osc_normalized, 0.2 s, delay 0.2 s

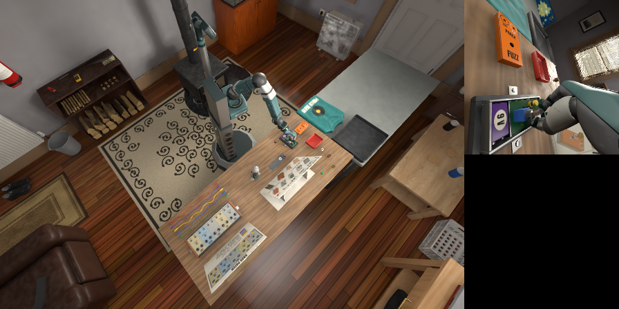R 293 -509 44, -20 -34 -92, 77 -64 7, 2, tips 15 35 125, 16 60 126, 6 46 63. Base. Camera -414 -1037 1551, 14 40 -90, 87 -48 -7

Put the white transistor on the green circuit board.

[0.000, 0.000, 0.000, 0.000, 0.000, 0.000, 0.82, 0.000, -0.006, -0.002, 0.000, 0.000, 0.000, 0.000, 0.000, 0.000, 0.000, 0.000, 0.000]
